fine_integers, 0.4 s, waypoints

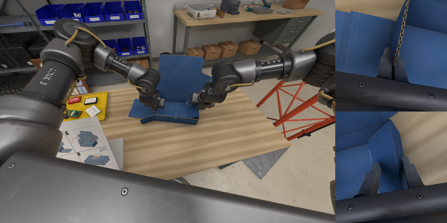R 549 -71 72, 44 17 -88, 5 -99 -16, 40. L 543 152 22, 48 2 -88, 3 -100 0, 2. Base. Head 10 54. Camera 120 13 558, 59 10 -80, 17 -98 0
54911,-7089,7213,-28960,-233,-6732,3955,54328,15173,2209,-30359,-418,-7706,212,0,0,0,1748,9339

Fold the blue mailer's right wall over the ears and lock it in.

54816,-7386,4042,-30490,-251,-8088,0,54226,15167,1658,-30521,-290,-7296,0,2,1,12,1740,9339
